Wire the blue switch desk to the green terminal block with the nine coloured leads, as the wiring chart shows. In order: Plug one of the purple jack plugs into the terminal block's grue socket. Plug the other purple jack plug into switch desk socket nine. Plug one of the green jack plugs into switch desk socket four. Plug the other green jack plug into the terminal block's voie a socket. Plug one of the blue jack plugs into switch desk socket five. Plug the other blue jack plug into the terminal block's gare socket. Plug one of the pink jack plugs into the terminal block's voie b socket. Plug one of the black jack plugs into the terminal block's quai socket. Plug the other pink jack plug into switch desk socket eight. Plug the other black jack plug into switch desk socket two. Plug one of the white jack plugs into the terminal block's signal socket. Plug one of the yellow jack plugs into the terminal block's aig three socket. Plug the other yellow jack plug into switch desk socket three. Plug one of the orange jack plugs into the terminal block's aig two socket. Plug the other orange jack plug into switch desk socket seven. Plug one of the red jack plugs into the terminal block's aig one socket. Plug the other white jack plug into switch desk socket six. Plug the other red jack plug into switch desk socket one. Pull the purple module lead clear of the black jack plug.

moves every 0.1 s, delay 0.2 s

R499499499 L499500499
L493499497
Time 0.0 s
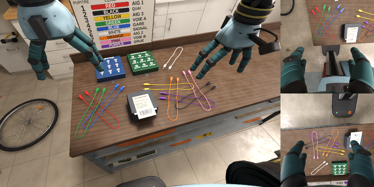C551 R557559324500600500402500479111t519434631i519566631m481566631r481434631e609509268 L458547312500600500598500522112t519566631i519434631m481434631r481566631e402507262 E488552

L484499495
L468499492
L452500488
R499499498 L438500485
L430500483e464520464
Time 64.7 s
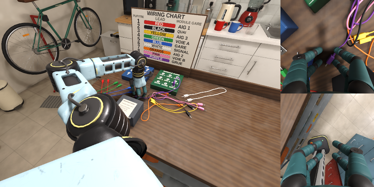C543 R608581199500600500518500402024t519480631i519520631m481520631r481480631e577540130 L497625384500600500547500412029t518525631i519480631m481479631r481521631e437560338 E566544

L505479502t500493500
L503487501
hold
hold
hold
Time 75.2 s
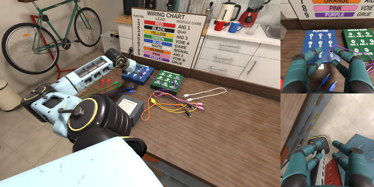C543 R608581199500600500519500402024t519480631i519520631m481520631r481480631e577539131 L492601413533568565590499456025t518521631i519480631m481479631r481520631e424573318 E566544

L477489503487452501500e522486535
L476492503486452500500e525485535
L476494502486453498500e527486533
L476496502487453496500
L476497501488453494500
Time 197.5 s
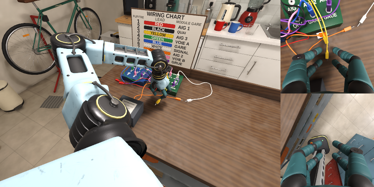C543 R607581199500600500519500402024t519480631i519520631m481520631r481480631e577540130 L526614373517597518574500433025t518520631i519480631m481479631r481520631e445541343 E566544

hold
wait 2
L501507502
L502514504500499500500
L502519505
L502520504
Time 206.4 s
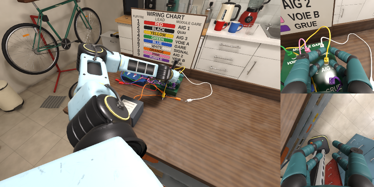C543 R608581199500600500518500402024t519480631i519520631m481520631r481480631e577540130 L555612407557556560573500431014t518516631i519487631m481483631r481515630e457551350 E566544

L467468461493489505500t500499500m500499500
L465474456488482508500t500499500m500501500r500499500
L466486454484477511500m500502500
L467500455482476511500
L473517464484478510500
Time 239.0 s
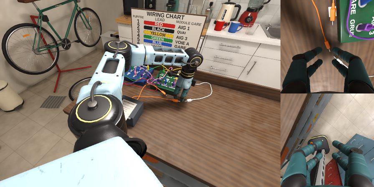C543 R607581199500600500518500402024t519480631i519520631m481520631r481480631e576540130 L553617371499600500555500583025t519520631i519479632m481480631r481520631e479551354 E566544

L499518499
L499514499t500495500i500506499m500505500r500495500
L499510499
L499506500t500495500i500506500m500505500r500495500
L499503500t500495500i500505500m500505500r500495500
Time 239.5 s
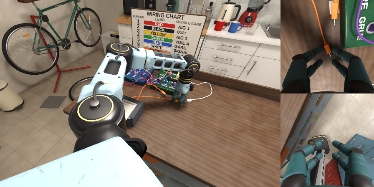C543 R607581199500600500518500402024t519480631i519520631m481520631r481480631e576540130 L553625371499600500556501583023t519519631i519480631m481481631r481520631e480553354 E566544

Lt500494498i500509497m500510497r500490497
Lt500487495i500520491m500520491r500480491
Lt500486494i500522489m500521489r500478489
Lt500489495i500518491m500513493r500487493
Lt500490496i500516493m500510496r500490496
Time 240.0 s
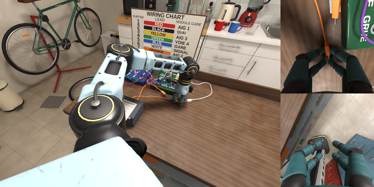C543 R607581199500600500518500402024t519480631i519520631m481520631r481480631e577540130 L553627372499600500556500583009t519512630i519487631m481490630r481510630e480553354 E566544

L500499498t500492497i500514494m500508497r500492497
L500499497i500513495m500507497r500493497
L500499494t500493497i500511495m500506497r500494497
L501499492t500494498i500510496m500504498r500496498
L501499489t500495499i500509497m500503499r500497499
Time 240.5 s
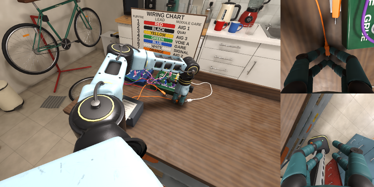C543 R607581199500600500518500402024t519480631i519520631m481520631r481480631e576540130 L553627371499600500555500583007t519512630i519488630m481494629r481506629e480553354 E566544

L502499487t500496499i500507498m500502499r500498499
L502499487t500498499i500502499m500501499r500499499
L502499487t500501500i500499500m500499500r500501500
L501499490t500503500i500497500m500497500r500503500
Lt500505499i500496499m500495500r500505500
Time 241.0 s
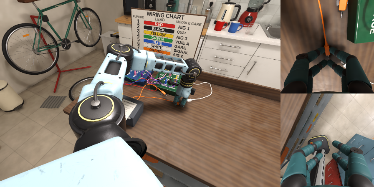C543 R607581199500600500518500402024t519480631i519520631m481520631r481480631e576540130 L554627367499600500556500583009t519512631i519487631m481493629r481507629e480553354 E566544

Lt500507500i500493500m500491501r500509501
Lt500505500i500495500m500491502r500509502
Lm500492502r500508502
L499498500
L499489500
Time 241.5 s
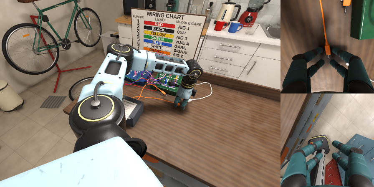C543 R607581199500600500518500402024t519480631i519520631m481520631r481480631e576540130 L554626365499600500556500583023t519520631i519481631m481484630r481516630e480553354 E566544

L499477500
L498460499500497500500m500499500r500501500
L495448500500492500500
L484450506500484500500
L474463512500477500500
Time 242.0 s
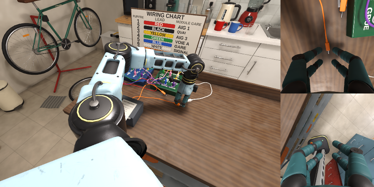C543 R607581199500600500518500402024t519480631i519520631m481520631r481480631e576540130 L554618365500600500554500584024t519520631i519480631m481480631r481520631e479552354 E566544

L473491512500476500500
L479516509500480500500
L488528504500487501500
L495527502
L497517500
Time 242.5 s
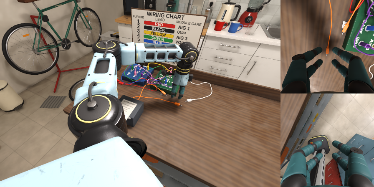C543 R607581199500600500518500402024t519480631i519520631m481520631r481480631e577540130 L546611369500600500528500596024t519520631i519480631m481480631r481520631e471551353 E566544

L498508499500499500500
hold
L499500499
hold
hold
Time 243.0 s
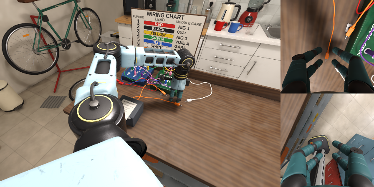C543 R607581199500600500518500402024t519480631i519520631m481520631r481480631e577540130 L545617369499600500524500597024t519520631i519480631m481480631r481520631e471552353 E566544

L500507500500506500500
L500514501500511500500
L500519502500513500500
L500520502500511500500
L499518501
L499515499t500496500i500504500m500505500r500495500
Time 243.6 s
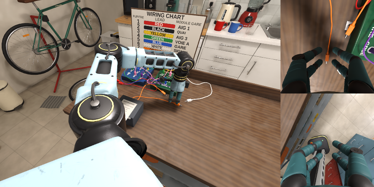C543 R607581199500600500518500402024t519480631i519520631m481520631r481480631e577540130 L545620369499600500531500595024t519520631i519480631m481480631r481520631e471552353 E566544

L499510499
L499505499i500504500m500505500r500495500
L499502500t500496500i500504500m500505500r500495500
Li500504500m500505500r500495500
Lt500496500i500504500m500505500r500495500
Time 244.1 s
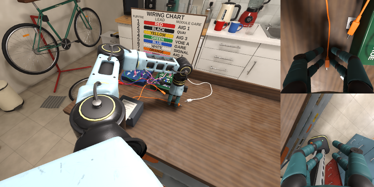C543 R607581199500600500518500402024t519480631i519520631m481520631r481480631e577540130 L545627370499600500538500592017t519516631i519483631m481484631r481516631e473554353 E566544

L499501499t500496500i500504500m500501500r500498500
L499502499t500496501i500504501m500500499r500500499
Lt500496500i500504500r500500499
L499503499t500496500i500505500
Lt500495500i500505500
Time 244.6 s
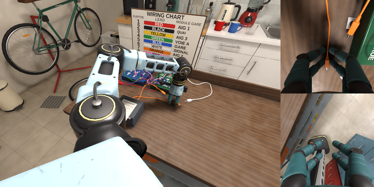C543 R607581199500600500518500402024t519480631i519520631m481520631r481480631e577540130 L545627370500600500538500592006t519511631i519489631m481487631r481513631e472554354 E566544

Lt500495500i500505500m500499500r500501500
L500503501t500495500i500505500
L500504501500500499500t500494499i500506499
L499503501499500498500t500494499i500507499
L499502501i500508499
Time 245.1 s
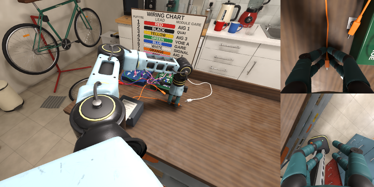C543 R608582199500600500518500402024t519480631i519520631m481520631r481480631e577540131 L545626370499600500538500592000t519506632i519491632m481486631r481514631e473554354 E566544

L499499501t500493497i500510496m500507498r500493498
L498487501500501500500t500483490i500525486m500521490r500479490
L496472503501502501500t500475483i500536474m500532481r500468481
L490452508503509504500t500473482i500539471m500533478r500466478
L483439514505517507500
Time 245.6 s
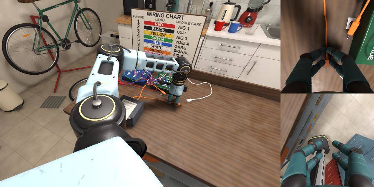C543 R608582199500600500518500402024t519480631i519520631m481520631r481480631e577540130 L545625370500600499538501592000t519505632i519492633m481488630r481512630e472553353 E566544

L473436522507525511500
L464441530509530513500
L458452535511534514500r500468479
L454462537513537514500
L452470537515539513500
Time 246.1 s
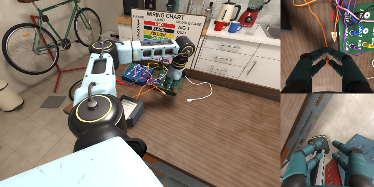C543 R607581199500600500518500402024t519480631i519520631m481520631r481480631e577540130 L537603377491599508560499580000t519502631i519493632m481489630r481511630e468550353 E566544

L452476537517539511500
Re501499501 L451482536518540509500e453510481
L451486536519540507500
L451491535520540505500
L451494536520540503500
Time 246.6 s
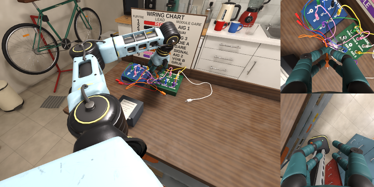C543 R607581199500600500518500402024t519480631i519520631m481520631r481480631e577540130 L517590394488593536594499535000t519502631i519493632m481489630r481511630e453551348 E566544

L452496539520540500500e449518456
L453498543520540497500e457519456
L461501550519538495500i500537472e472516468
L469505557518537493500e489515485
L476516559516533492500e502515499
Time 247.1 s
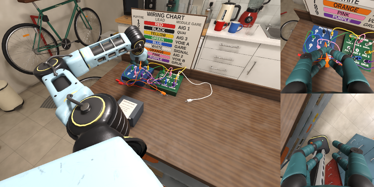C543 R608582199500600500518500402024t519480631i519520631m481520631r481480631e577540130 L499588411515579559597500477000t519502631i519493632m481489630r481511630e431558332 E566544

L479528555514529491500e512518509
L479538541511520493500e514520510
L480541525508512495500
L485537512t500477484
L491529504502502498500
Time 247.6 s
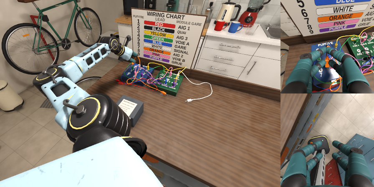C543 R608581199500600500518500402024t519480631i519520631m481520631r481480631e577540130 L490594432548565558577499437000t519502631i519493632m481489630r481511630e431565331 E566544

L496518501t500476485
L498510499
hold
hold
Lt499476484
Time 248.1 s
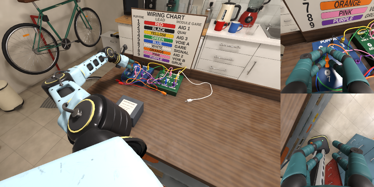C543 R608581199500600500518500402024t519480631i519520631m481520631r481480631e577540130 L486608437555560558572500431000t519502630i519493632m481489630r481511630e433569332 E566544

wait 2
L499500498
L498501496
L498503496
L498503496
L498503497
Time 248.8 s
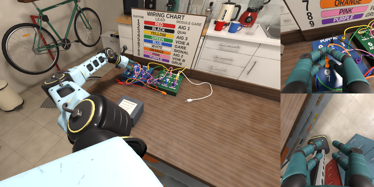C543 R608581199500600500518500402024t519480631i519520631m481520631r481480631e577540130 L485609436555560558573500431000t518502631i519493632m481489630r481511630e433569331 E566544

L498503497
L497503497
L497502496
L495500495
L494500493
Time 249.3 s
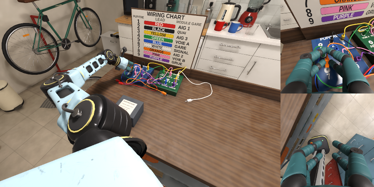C543 R608581199500600500518500402024t519480631i519520631m481520631r481480631e577540130 L485610435555560558572500431000t518502631i519493632m481489630r481511630e432570330 E566544

L491500492
L490501491
L491502491
L493503492t500476484m500529481
L497503495m500525483r500474483
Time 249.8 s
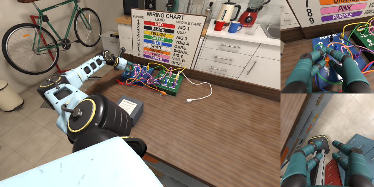C543 R608582199500600500518500402024t519480631i519520631m481520631r481480631e577540130 L483610433555560558572500431000t518502631i519493632m481492628r481507629e430571328 E566544

L499504498
Lt500479485r500475483
Lt500485489i500530479m500518489r500482488
Lt500491493i500521487m500509495r500491494
Lt500497498i500511494m500499500r500501500
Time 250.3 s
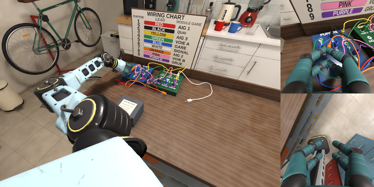C543 R608581199500600500518500402024t519480631i519520631m481520631r481480631e577540130 L481612431555560558573500431000t518502630i519493632m481495627r481505628e429571326 E566544

Lt500500499i500503498m500493502r500506502
Lr500506502
L499498498t500501499i500502498
L498496498t500506500i500496499m500496501r500504501
L497490496t500511501i500490501m500495502r500505502e497501495
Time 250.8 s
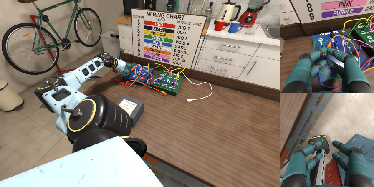C543 R608581199500600500518500402024t519480631i519520631m481520631r481480631e577540130 L481612431555560558573500431000t518506630i519493631m481490629r481510629e430571327 E566544

L496480494t500511502i500489501m500495502r500505502
L498470494499495501500t500507501
L503460495496485504500t500502500i500497500r500502500e491470501
L511459499492474506500e496460508
L519464503489465507500t500499500m500501500e510461523
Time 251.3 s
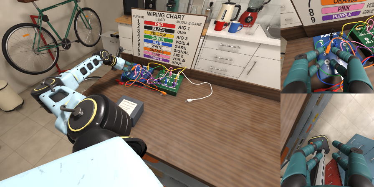C543 R608581199500600500518500402024t519480631i519520631m481520631r481480631e577540130 L480607430554560558573500432018t518518631i519483632m481484631r481516631e428570325 E566544

L523472507487459506500t500499500i500501500m500501500e525469535
L524479511486455505500t500499500r500499500e539477543
L524485513485454503500t500499500
L525490514484454502500
L525495513485457500500t500499500i500501500
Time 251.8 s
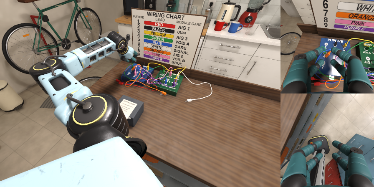C543 R608581199500600500519500402024t519480631i519520631m481520631r481480631e577540130 L485594432523573564594499467018t518517631i519483631m481484631r481517631e433556334 E566544

L524501512487462499500
L521508509490470499500
L515513506494481499500
L509514504497490500500
L504510501
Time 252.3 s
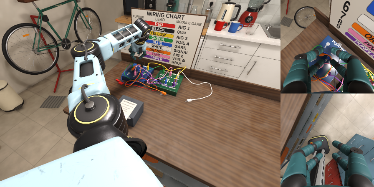C543 R607581199500600500518500402024t519480631i519520631m481520631r481480631e577540130 L495593438485587547595500531016t518516631i519484631m481484631r481516631e458550350 E566544

L501505500500498500500
hold
hold
hold
L499506499
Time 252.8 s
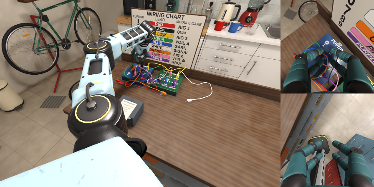C543 R607581199500600500518500402024t519480631i519520631m481520631r481480631e577540130 L498597439481588543592501540015t518516631i519484631m481484631r481516631e465550352 E566544

L499513500
L499518500
L500518500t500496500i500506500m500505500r500495500
L500515500
L500510499t500495500i500506500m500505500r500495500
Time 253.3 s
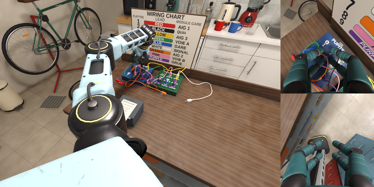C543 R607581199500600500518500402024t519480631i519520631m481520631r481480631e577540130 L497602439480588543592501540015t518516631i519484631m481485631r481516631e465551352 E566544

L500505499t500495500i500506500m500505500r500495500
Lt500495500i500506500m500505500r500495500
Lt500495500i500506500m500505500r500495500
Lt500495500i500506500m500506500r500495500
Lt500495500i500506499m500507499r500494500
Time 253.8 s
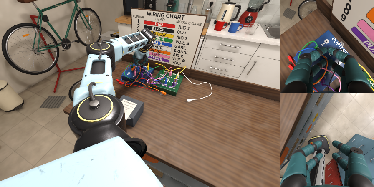C543 R607581199500600500518500402024t519480631i519520631m481520631r481480631e577540130 L498605440481588543592501540000t518508631i519493632m481491632r481509631e466551352 E566544

L498498499t500494500m500508499r500493499
L495490498t500496498i500508497m500508497r500493497
L491481497t500487494i500521490m500521490r500480490
L486470496500499499500t500479488i500533479m500533479r500468480
L482463495500497499500t500473482i500540469m500540469r500460470
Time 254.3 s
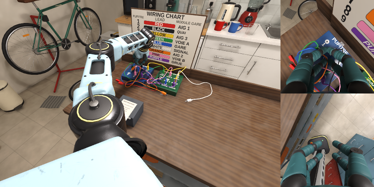C543 R607581199500600500518500402024t519480631i519520631m481520631r481480631e577540130 L497604439481588543592501540000t518506632i519494633m481492633r481508633e465551352 E566544

L481459495499495499500
L481457495498493500500t500474483
L483457495498492500500m500537471
L485458495498492500500
L488464495499493500500
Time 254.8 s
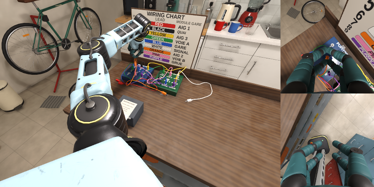C543 R607581199500600500518500402024t519480631i519520631m481520631r481480631e577540130 L490588438480589541589500545000t518504631i519495633m481495632r481505632e461550351 E566544

L491471495499495500500
L495482496
hold
hold
hold
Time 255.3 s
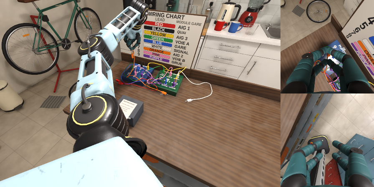C543 R607581199500600500519500402024t519480631i519520631m481520631r481480631e577540130 L486576437477590538586500552000t518504631i519495633m481495632r481505632e462548351 E566544

hold
hold
hold
L500498498
hold
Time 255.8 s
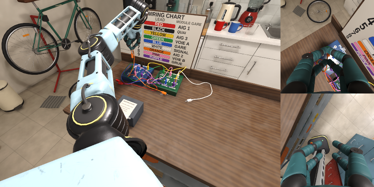C543 R607581199500600500518500402024t519480631i519520631m481520631r481480631e577540130 L486576437477590537586500552000t518504631i519495633m481495632r481505632e463547351 E566544

hold
hold
hold
hold
hold
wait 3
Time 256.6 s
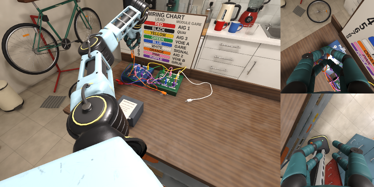C543 R607581199500600500518500402024t519480631i519520631m481520631r481480631e577540130 L486576436477590537586500552000t518504631i519495633m481495632r481505632e463547351 E566544

hold
hold
hold
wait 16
L492498491
L484498482500499500500
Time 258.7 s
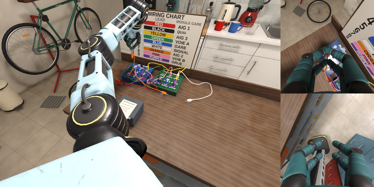C543 R607581199500600500518500402024t519480631i519520631m481520631r481480631e577540130 L486576436477590537586500552000t518504631i519495633m481495632r481505632e463547351 E566544

L471499470500495499500
Re501500501 L461500461499490499500e457513482
L454503456498485498500e457515479
L451506454497481498500e461517478
L450510455496478497500e464516476
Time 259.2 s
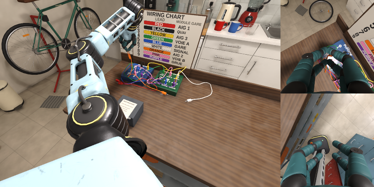C543 R607581199500600500518500402024t519480631i519520631m481520631r481480631e577540130 L478575429475590537583500556000t518504631i519495633m481495632r481505632e451550347 E566544

L450513456496476497500e464509473
L450517458496475497500e463499469
L450519459496475497500e464490467
L451523460497476497500e465484464
Re500500500 L453529462497477497500e469480462
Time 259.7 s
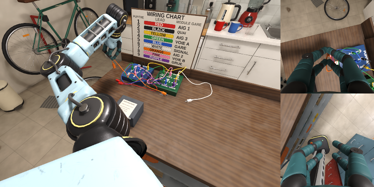C543 R608582199500600500518500402024t519480631i519520631m481520631r481480631e577540130 L460579412470592527565499576000t518504631i519495633m481495632r481505632e435555336 E566544

L461538467498480497500e475478466
L471545472498484498500
L487548478
L502549483
L515545487
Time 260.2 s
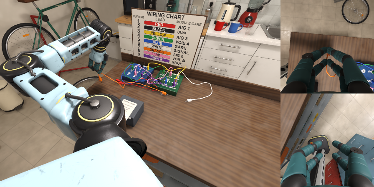C543 R608581199500600500518500402024t519480631i519520631m481520631r481480631e577540130 L440594396467593513536500593000t518504631i519495633m481495632r481505632e422548322 E566544

L522540489e502509505
L524534490500500499500
L524530491r500463472
L522526491
L520522492
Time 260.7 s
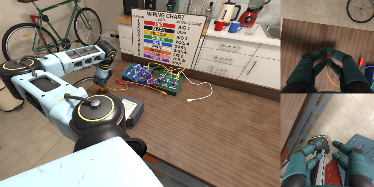C543 R608581199500600500518500402024t519480631i519520631m481520631r481480631e577540130 L445613390467594511532500595000t518504631i519495633m481495632r481505632e422550321 E566544

L519518493
L517514493
L515509494
L512506495t500475484i500539470r500464472
L508503496t500484490i500528480m500527481r500474482
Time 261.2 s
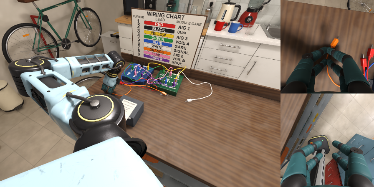C543 R608581199500600500518500402024t519480631i519520631m481520631r481480631e577540130 L453622388467594511532500595000t518504631i519495633m481495632r481505632e424551325 E566544

Lt500502497i500505493m500504494r500496494
Lt500514500i500487498m500487499r500513499
L499499499t500515501i500485500m500484500r500515500
Lt500511501i500486501m500484500r500515500
Lm500492500r500507500
